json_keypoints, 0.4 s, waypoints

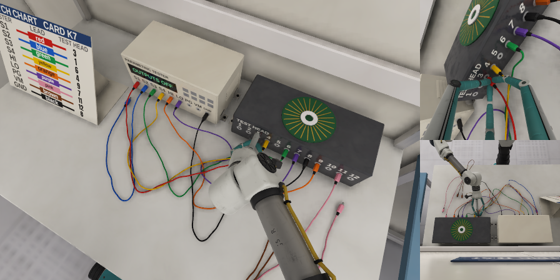R 740 -257 58, 77 4 -64, -64 -2 -77, 6, tips 0 -4 197, 10 6 199, -10 5 200. Base. Camera 386 -288 724, 40 21 -89, 47 -88 0
{"arm": {"points": [647.1, -261.0, 134.4, 747.7, -256.3, 67.8, 731.4, -256.9, 48.1], "thumb": [0.0, -4.1, 196.9], "index": [10.3, 5.9, 199.3], "middle": [-10.2, 5.4, 199.6]}, "base": [0.0, 0.0, 0.000]}

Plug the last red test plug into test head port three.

{"arm": {"points": [653.3, -262.0, 134.4, 757.4, -257.2, 72.2, 734.5, -258.1, 44.3], "thumb": [0.0, 7.8, 191.7], "index": [-14.2, -8.5, 187.8], "middle": [15.2, -8.8, 187.5]}, "base": [0.1, 0.4, 0.000]}
